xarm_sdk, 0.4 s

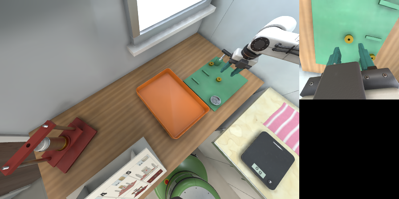R 700 -347 103, 0 1 -100, 72 70 0, 46. Base. Head -17 69. Camera 496 178 570, 35 -11 -93, -30 -96 0
arm.set_servo_cartesian([699.5, -346.9, 103.3, 179.8, -0.4, 134.2])
arm.set_gripper_position(415)
base.move(0.0, 0.0, 0.0)
head.move(-17.2, 68.8)

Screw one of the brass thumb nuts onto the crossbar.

arm.set_servo_cartesian([699.7, -346.7, 95.0, 179.9, -0.3, 134.2])
base.move(0.2, -0.1, 0.0)
head.move(-17.2, 68.7)
